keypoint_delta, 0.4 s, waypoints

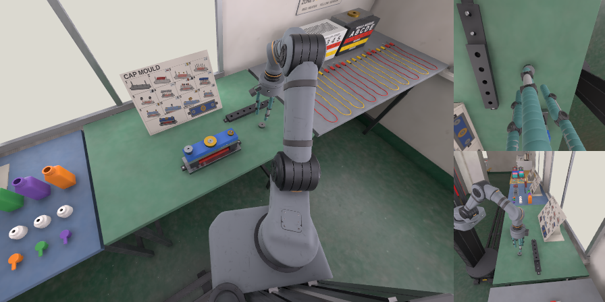R 180 646 643, 0 100 -2, 95 0 -31, 48. Base. Head -8 57. Camera 743, 0 84 55, 100 0 0

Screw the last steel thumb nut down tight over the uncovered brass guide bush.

R504577497500499503500500503
